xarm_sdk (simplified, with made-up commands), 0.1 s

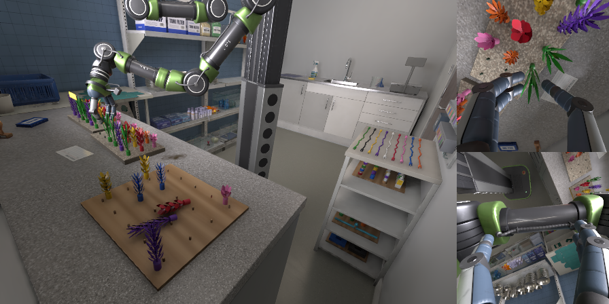R 258 -223 1550, 0 0 -100, 100 0 0, 126, tips 0 -75 146, 12 74 147, -12 74 147. L 650 78 1036, 1 -4 -100, 59 80 -3, 27, tips 0 23 146, 12 -21 146, -12 -21 147. Base. Camera 558 1020 1324, -40 -80 -45, -91 41 6
right.set_servo_cartesian([257.9, -223.2, 1549.7, -179.9, 0.0, 90.0])
right.set_gripper_position(850)
right.move_thumb(0.0, -74.8, 145.6)
right.move_index(11.5, 73.6, 146.7)
right.move_middle(-11.5, 73.6, 146.7)
left.set_servo_cartesian([649.6, 77.8, 1035.7, -178.4, 1.7, 143.6])
left.set_gripper_position(179)
left.move_thumb(0.0, 22.8, 145.7)
left.move_index(11.5, -21.3, 146.2)
left.move_middle(-11.5, -20.6, 147.2)
base.move(0.0, 0.0, 0.0)

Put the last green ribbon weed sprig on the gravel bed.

left.set_servo_cartesian([649.5, 77.8, 1069.0, -178.5, 1.5, 143.6])
left.set_gripper_position(203)
left.move_thumb(0.0, 23.4, 145.6)
left.move_index(11.5, -21.9, 146.2)
left.move_middle(-11.5, -24.0, 147.1)
base.move(0.0, -0.1, 0.0)
